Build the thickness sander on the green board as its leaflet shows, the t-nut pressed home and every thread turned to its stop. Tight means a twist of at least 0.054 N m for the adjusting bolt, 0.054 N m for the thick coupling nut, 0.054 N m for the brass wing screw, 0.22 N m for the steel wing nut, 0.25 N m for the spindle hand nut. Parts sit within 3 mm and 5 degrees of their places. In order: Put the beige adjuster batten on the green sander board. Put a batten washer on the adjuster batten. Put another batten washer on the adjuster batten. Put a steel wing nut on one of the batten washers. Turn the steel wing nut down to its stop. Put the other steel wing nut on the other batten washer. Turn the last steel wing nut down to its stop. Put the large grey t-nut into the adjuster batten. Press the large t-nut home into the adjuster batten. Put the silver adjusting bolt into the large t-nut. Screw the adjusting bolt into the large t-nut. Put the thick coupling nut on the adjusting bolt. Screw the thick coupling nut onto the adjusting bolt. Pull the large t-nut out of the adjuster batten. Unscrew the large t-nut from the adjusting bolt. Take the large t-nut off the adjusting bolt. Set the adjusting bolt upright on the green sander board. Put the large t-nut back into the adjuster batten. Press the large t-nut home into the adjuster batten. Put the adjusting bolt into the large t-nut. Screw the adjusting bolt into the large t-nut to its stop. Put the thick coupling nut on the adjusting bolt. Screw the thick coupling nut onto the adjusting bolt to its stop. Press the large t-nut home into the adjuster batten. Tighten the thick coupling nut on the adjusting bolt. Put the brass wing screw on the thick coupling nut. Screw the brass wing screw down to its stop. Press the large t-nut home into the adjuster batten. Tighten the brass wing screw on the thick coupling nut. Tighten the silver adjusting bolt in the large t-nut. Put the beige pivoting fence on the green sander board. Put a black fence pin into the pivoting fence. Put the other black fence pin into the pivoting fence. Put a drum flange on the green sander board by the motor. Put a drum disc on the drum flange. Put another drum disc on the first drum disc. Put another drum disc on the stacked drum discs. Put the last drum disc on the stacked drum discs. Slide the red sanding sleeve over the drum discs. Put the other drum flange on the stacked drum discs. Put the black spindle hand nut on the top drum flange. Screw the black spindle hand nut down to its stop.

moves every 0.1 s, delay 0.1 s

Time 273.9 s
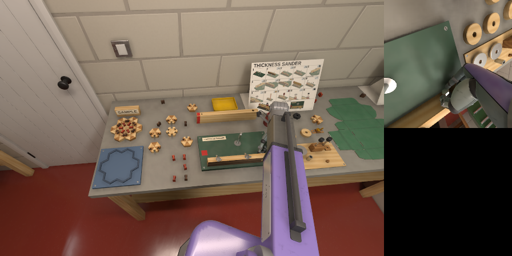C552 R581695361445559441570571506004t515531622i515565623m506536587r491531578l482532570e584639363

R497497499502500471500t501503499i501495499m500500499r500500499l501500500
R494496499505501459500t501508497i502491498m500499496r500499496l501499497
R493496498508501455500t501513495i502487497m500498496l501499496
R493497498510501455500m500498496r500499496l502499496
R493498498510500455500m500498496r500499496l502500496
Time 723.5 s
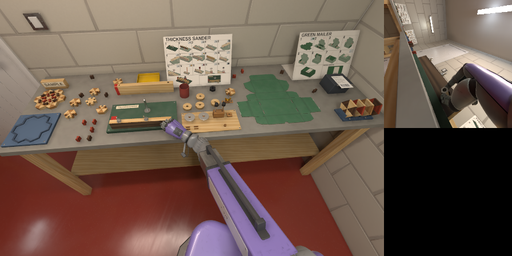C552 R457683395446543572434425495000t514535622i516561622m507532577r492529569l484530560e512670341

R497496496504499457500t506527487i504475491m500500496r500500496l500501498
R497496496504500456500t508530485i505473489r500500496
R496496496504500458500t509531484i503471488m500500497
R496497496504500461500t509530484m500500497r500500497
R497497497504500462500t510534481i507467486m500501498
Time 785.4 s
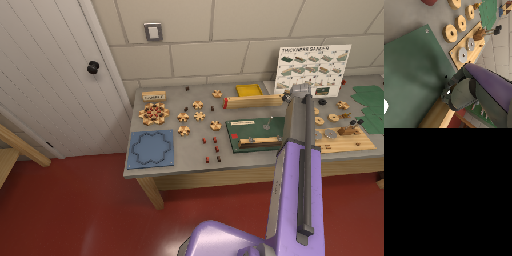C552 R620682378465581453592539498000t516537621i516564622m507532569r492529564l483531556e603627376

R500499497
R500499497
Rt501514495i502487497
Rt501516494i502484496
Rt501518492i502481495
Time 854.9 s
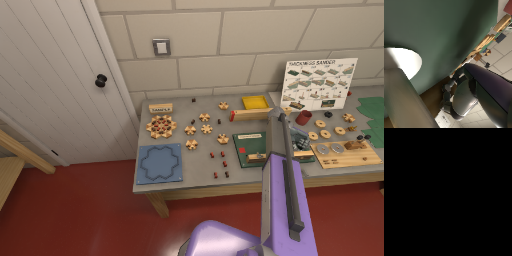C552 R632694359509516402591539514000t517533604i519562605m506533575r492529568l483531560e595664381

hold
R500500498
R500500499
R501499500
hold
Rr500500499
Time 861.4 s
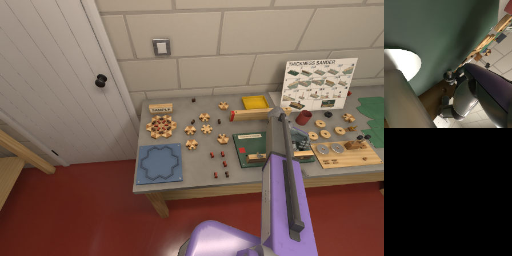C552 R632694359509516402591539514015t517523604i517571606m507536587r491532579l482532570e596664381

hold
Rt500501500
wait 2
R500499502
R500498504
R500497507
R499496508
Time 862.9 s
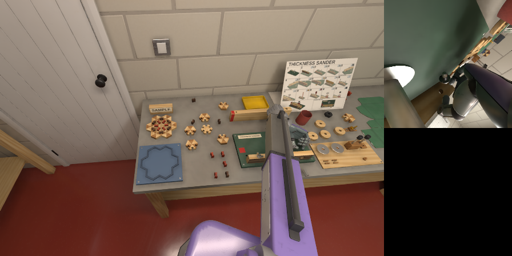C552 R632693363509516402591539514013t517525604i517571606m507536587r491532579l482532570e595664385

R500488499t501504499i501495498m500499497r500499496l501500498
R499484500502500500500t500502500i500498500m500501500r500500499l500501500
R498482503511500499500t501500500i500499500l500500501
R497483506522500498500t500502499i500497499m500500499r500499498l501500499
R496490508534500496500t500501500i500500501m500500501r500500501l500500501
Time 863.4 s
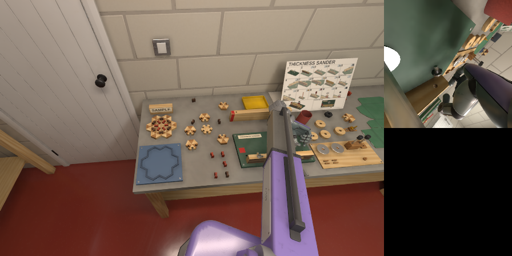C552 R631687364509526404591537518008t518528604i518567605m507536586r491532578l482532570e595657384

R495497510542500495500i500498500m499500500r500500499
R494504511546500495500t500500501i500501501m500501502r500500501
R493509510546500496500i500501500
R494515507539500496500m500500501
R496519505529500497500
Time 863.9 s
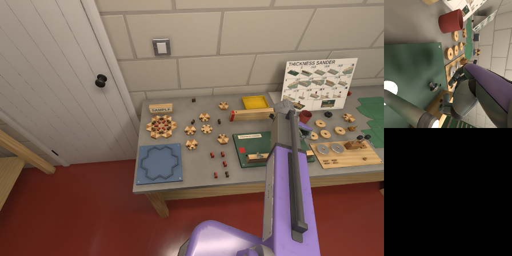C552 R629690371513581443593509535007t517529604i518566605m507537587r491531578l481532570e589641366

R498514503516499498500
R500506500507499500500
R500501499502500500500
hold
hold
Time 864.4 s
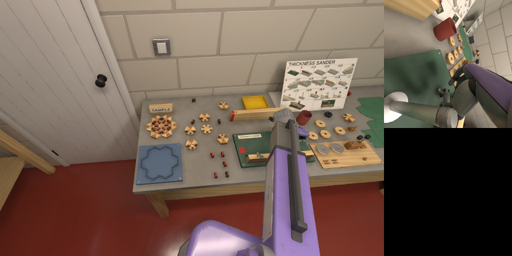C552 R628695373515591461593500536007t517529604i518566605m506536587r491531578l481532570e587643356

R501499499
hold
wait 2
R501506498500498500500
R501512497500497500500
R501514496
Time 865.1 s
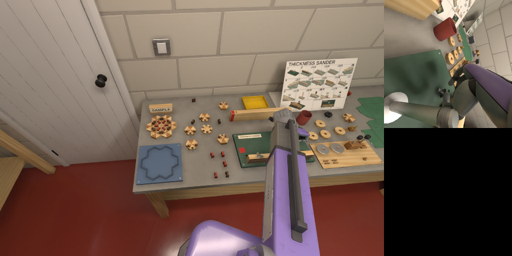C552 R628696373516591461593500537007t517529604i518566605m506536587r491531578l481532570e587644356

R500511498500499500500
R500508499
R500506499
hold
hold
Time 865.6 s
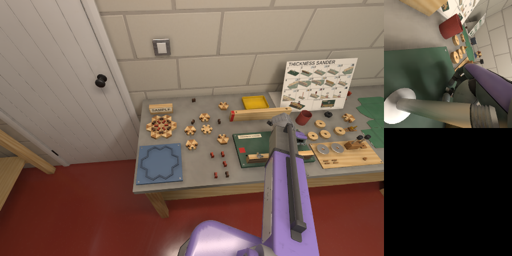C552 R628702372517591461592500539007t517529604i518566605m506536587r491531578l481532570e587649355

hold
Rt500503500i500497500
Rt500505500i500495500
hold
Ri501495499
Ri501495499
Rt500501500i501495499
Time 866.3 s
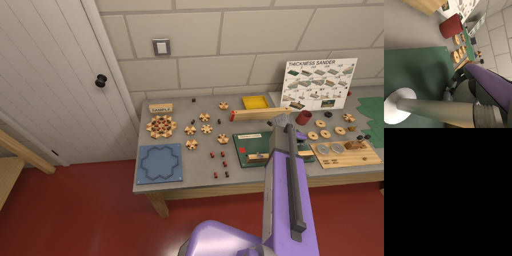C552 R628702372517591461592500539000t517534604i518562605m506536587r491531578l481532570e587649355

Rt500502500i501495499
Rt500501500i500499500
Rt500502498i500498498m500500498r500500498l501500499
Rm500498496r500499496l502499497
Rt500503498i500497498m500498496l502499496
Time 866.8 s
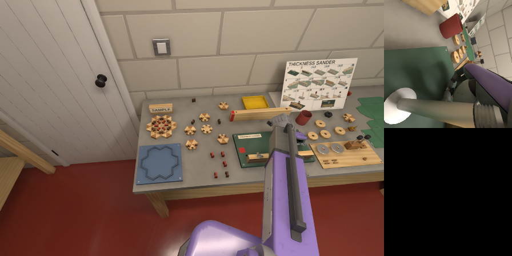C552 R628702372517591461592500539000t517535604i519558604m506536587r491531578l482532570e587649355

Rt500502499m500498496r500499496
Rt500501500m500499496r500499496l501500497
Rr500499496
hold
Rm500500498r500500497
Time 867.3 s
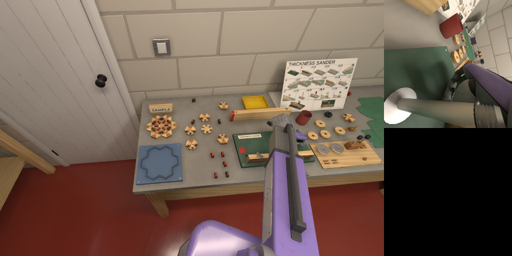C552 R628702372517591461592500539000t517536604i519557603m506534580r492530573l483531565e587649355

hold
R500498500
R500497500
R500497499
hold
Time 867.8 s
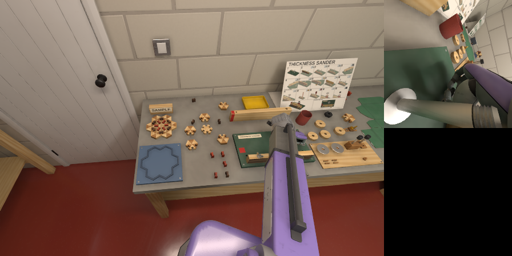C552 R628702372517591461592500539000t517536604i519556603m507534579r492530571l483531564e587648355

R501498499
hold
hold
hold
R499499499500493500500
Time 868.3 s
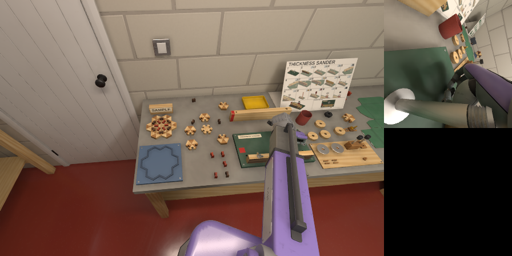C552 R628701372517591461592500539000t517536604i519556603m507534579r492530571l483531564e587648355

R499499498500485500500
R498499498500479500500
R498499497500476500500
R498500497501473500500t500502499
R499500497501470501500t500503498i500497499m500500499r500500497l501500499
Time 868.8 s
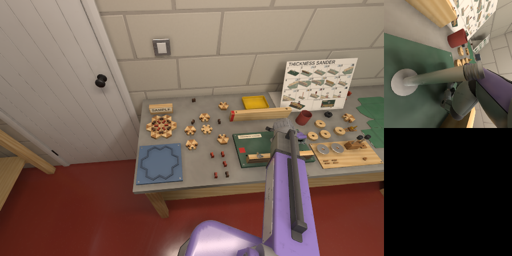C552 R628701372528590467576500565000t517536604i519556603m507534579r492530571l483531564e586648347

R500499497501468501500m500499498
R500499496500466501500t501503498i501496499m500499497r500500496l501500498
R500499495501465500500i501496498m500499496r500499496l501500498
R500499495501464500500
R501499495501463501500t500504497m500500497r499500496l501500499
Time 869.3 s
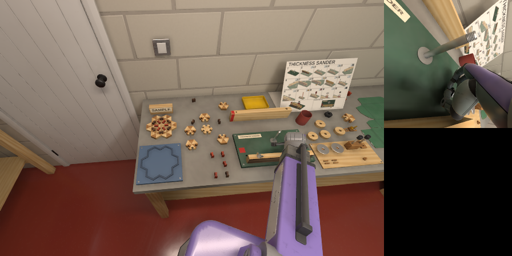C552 R628701372541590487529501596000t518537604i519556604m507533575r492529568l483531560e590647331

R502500494500462501500
R505500492501461501500
R506499490503460502500
R507499490504459503500
R507499489505458503500
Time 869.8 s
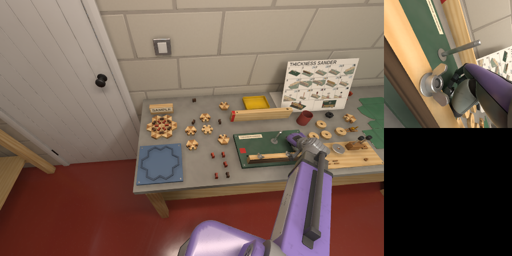C553 R628701371542590510468505595000t519541605i519560605m507533573r492529566l483531559e603646321

R508499489505460504500
R508500489505462504500t501499497i501491496
R508501491504464504500
R506503494504467504500
R506503496504470504500
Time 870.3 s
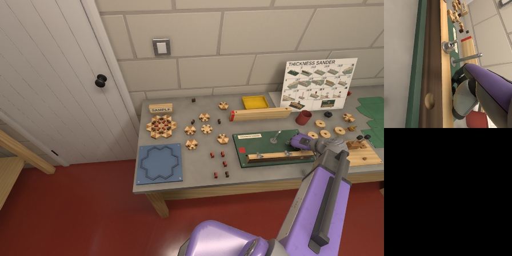C552 R629700371527591532418504557000t514539604i519557604m507533573r492529566l483531559e622646323

R505502497503473503500
R505501498502476503500i501497498
R504500498501480502500
R502500499501488502500
R500501499
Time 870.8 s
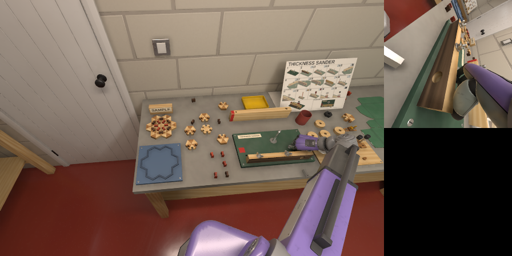C552 R630701370509591541402501520000t517537604i520556603m507533573r492529566l483531559e635648330

hold
R500501500500500500500
hold
R500501500
hold
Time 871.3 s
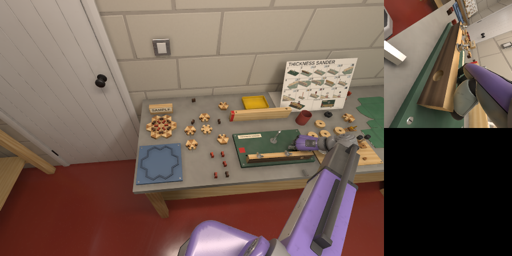C552 R630702371508591541402500518000t517537604i520556603m507533573r492529566l483531559e637649331

hold
Rt500502498i500499499r500500499l501500500
Rt500499500i500500501r500500499l499500500
Ri500501500r499500500l500500501
Ri500501500r499500500l501500500
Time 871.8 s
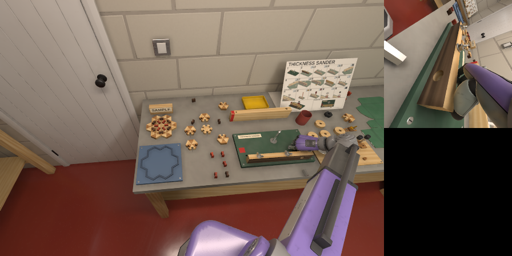C552 R630702370508591541402500518000t516537604i520556604m507533573r492529566l482531559e637649331

Rt500498500r500500501l501500500
Ri500502500r501500500
Rt500494500i499505501m500500501l500500501
Rt501491502i499509502m500501507r500500503l500500504
Rt501491502m500502510r499501507l500499506
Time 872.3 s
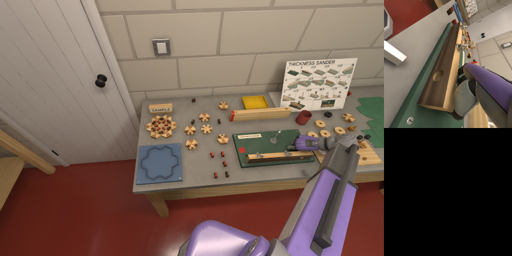C552 R630702370508591541402500518000t516532604i519560604m507533573r492529567l482531559e637649331

Rt501493500i499504500m500502510l500501508
Rt501497498i499501500m500502507r499502506
Rt502499498r500501503l500502504
Rt502501498m500501502r500501503
R500499500t501502498l500501502
R500497500t500502499l500501502
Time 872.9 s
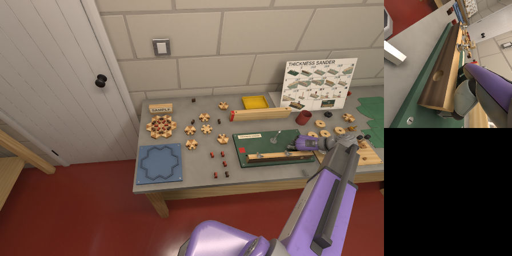C552 R630702370508591541402500518011t518525603i518566605m507536586r492531577l482532568e637649331

R500494499t500502499m499501501
R500490499t500502500
R500488499t499503500m500500501l500500501
R500487500t499503502
R500490500
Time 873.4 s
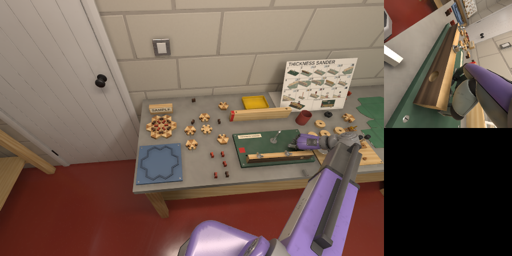C552 R630698370508591542402500518008t518528602i518566605m506536587r491531578l482532570e637646331

R500494499t500501501
hold
hold
hold
hold
R504496513500509498500t500496500i500504500
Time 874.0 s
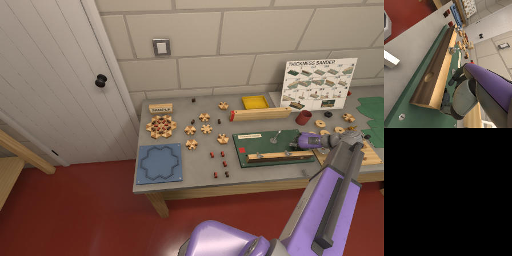C552 R630696370507591542402500518005t517530604i518566605m507536587r491531578l481532570e637644331

R509493527499519496500t499493500i499507500
R515496540498531494500i499506500
R521503546498539492500
R526506545498544491500
R528505538499545491500
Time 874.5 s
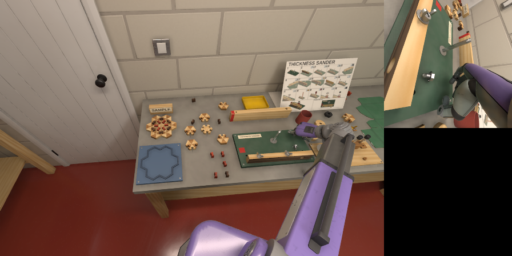C552 R638696386532590529420509559015t517523604i517572605m507536587r491531578l481532570e632642338

R528504529499546490500
R526503520498546490500
R523501511498546489500
R519499504498546489500
R513498497498545489500
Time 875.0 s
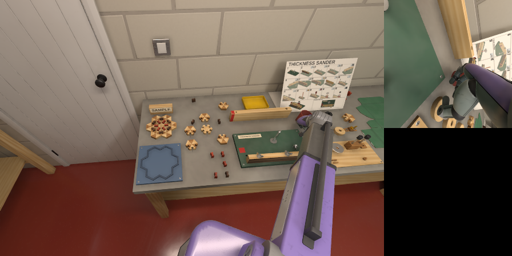C552 R653698396553584488488521597016t517523604i517572605m507536587r491531578l481532570e621643353

R507497491498545489500
R499495486498546489500
R492494482498546489500
R482494478497547490500
R474495476496546490500
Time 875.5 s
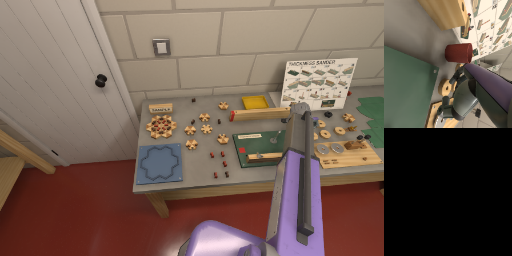C552 R653696388539575447562520575016t517523604i517572605m507536587r491531578l481532570e609645369

R464494476496546490500
R458495478496544491500
R461499480497536493500
R469503482497527495500
R482502488498515497500
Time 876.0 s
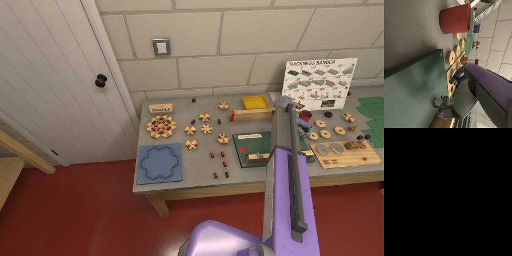C552 R634695377504570429598510516016t517523604i517572605m507536587r491531578l481532570e597649382

R493500494
hold
R500500499499500501500
hold
hold
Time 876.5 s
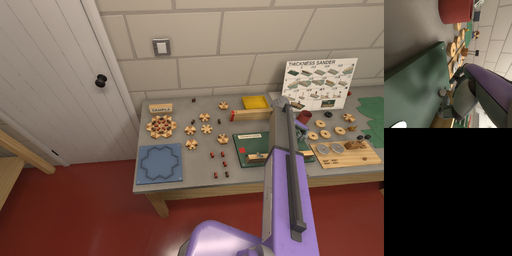C552 R631696375499568427599509507016t517523604i517572605m507536587r491531578l481532570e596651384

hold
R499502495497499500500
R499506491494497500500
R499507490
R500506490
R500504491
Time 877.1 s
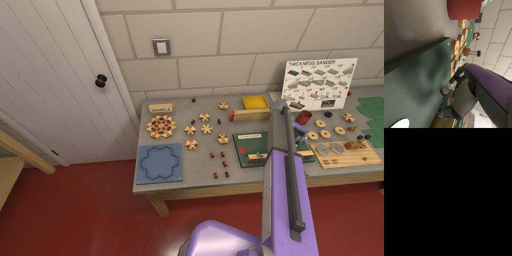C552 R630698372501564423599510509016t517523604i517572605m507536587r491531578l481532570e595654383

R500504492
hold
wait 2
Rt501503500i501497500
Rt501505500i501495500
hold
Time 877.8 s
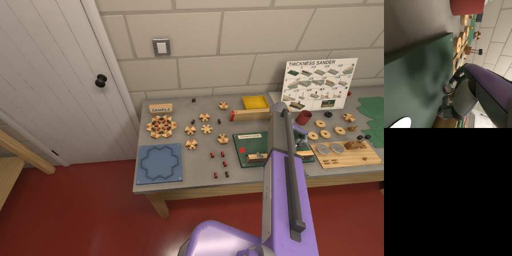C552 R630700370501564423599510509015t517524604i517572605m507536587r491531578l481532570e595655380

Ri500495500
Rt500502500i500495499
Rt500502500i500495499
Rt500502500i501495499
Rt500503500i500498500
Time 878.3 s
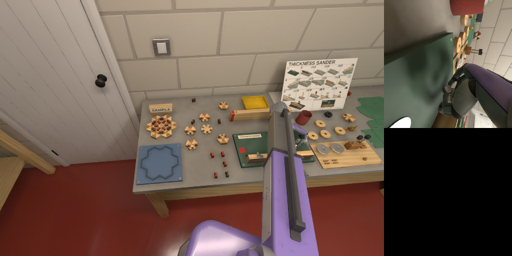C552 R630700370501564423599510509006t517529604i518564605m507536587r491531578l481532570e595655380

Rt500500499i500499499m500500499l501500500
Rt501503498i501497498m500499497r500499496l501500498
Rt501504498i501495498m500498496l502499496
Rt501506498i501494498m500498496r500499496
Rm500498496r500499496l502499496
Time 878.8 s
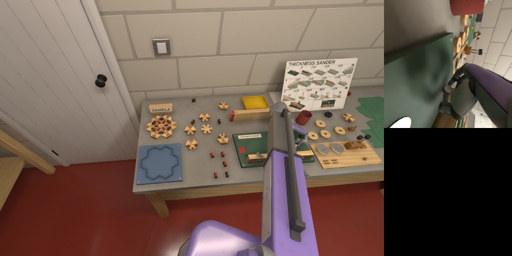C552 R630699370501564423599510509003t518530604i519563604m507535584r492531576l482532568e595655380

Rm500498496r500499496l501499496
Rt500505497m500499496r500499496l501499496
Rm500499496r500499496l501500496
Ri501494497m500499496r500499496l501500496
Rm500499496r500499496
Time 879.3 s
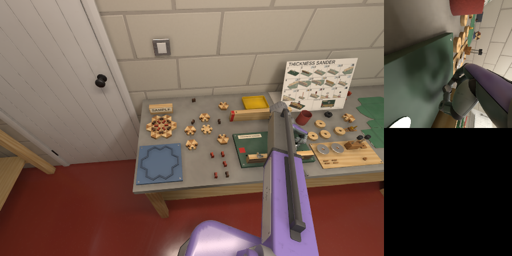C552 R630699370501564423599510509001t518532604i518562605m507533578r492529571l483530562e595655381

Rm500499496r500499496l500500498
Rm500500496r500500496l500501498
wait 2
R500499499m500501498r500500497
R500497499
R500495499
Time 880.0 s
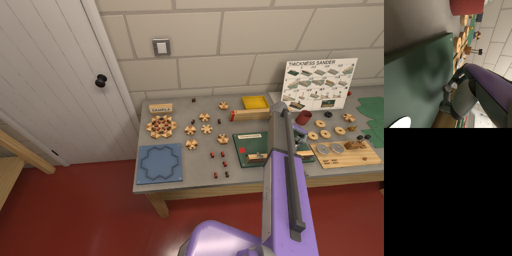C552 R630699370501564423599510509000t518532604i518563605m507532572r492529565l483531557e595655381

R501494498499500500500
R501495497496499501500
R501496496492499503500
R501497495489499505500
R502497494487498506500
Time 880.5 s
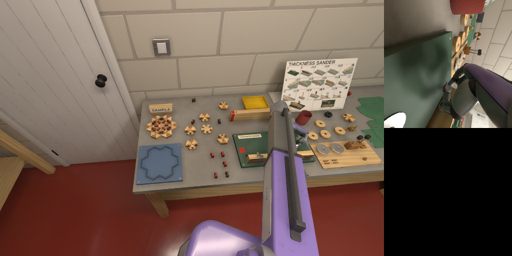C552 R630697369500560420599512509000t518532604i518562605m507533570r492528564l483531556e595655381

R503497493486498507500
R503497493484498508500
R502498493483498508500
R502499493484498508500
R502499493486498507500
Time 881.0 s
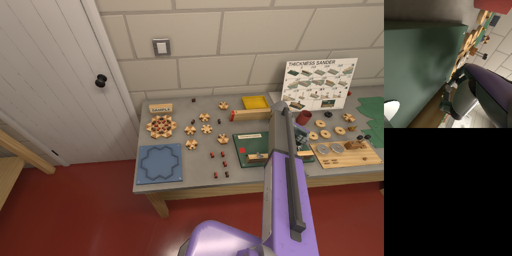C552 R631696366497538407596527508000t518532604i518562605m507533570r492528564l483531556e598659386

R502499494489499505500
R501499496494499503500
hold
hold
hold
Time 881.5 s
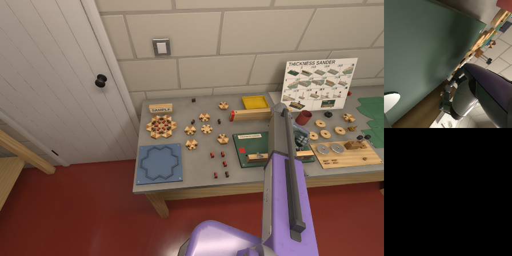C552 R632695364497523403593535505000t518532604i518562605m507533570r492528564l483531556e600663387

hold
R499499498498499501500
R498499497496498502500
R498499496496497502500
R498499496497498502500
R498499496498499501500
R499499496
